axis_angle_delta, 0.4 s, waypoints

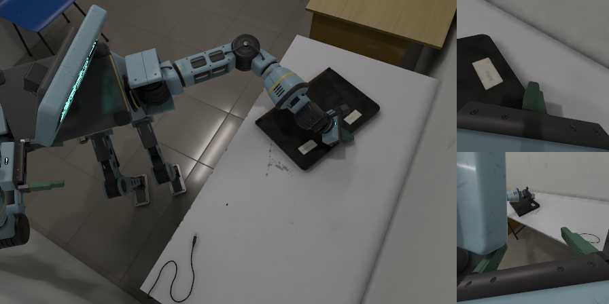R 365 -5 1107, 1 91 -42, 100 0 1, 110. L 386 862 780, 29 72 -64, 93 -37 0, 0. Camera 827 386 1807, -45 4 -89, 27 96 -9

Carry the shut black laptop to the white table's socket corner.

right position: -0.1 0.0 0.0
left position: -2.9 2.5 3.7; rotation: -0.28 0.92 -0.27 0.8
